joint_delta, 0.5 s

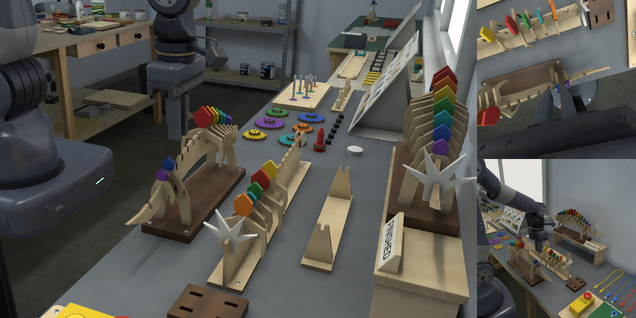R joints -7 12 107 0 61 7, 383 43 211, 0 0 -100, 0 -100 0, 15. Torso joints 505. Base. Camera 721 -600 491, -30 86 -42, 94 35 4

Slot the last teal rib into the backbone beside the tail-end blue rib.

R522679329500492478500 B500500500
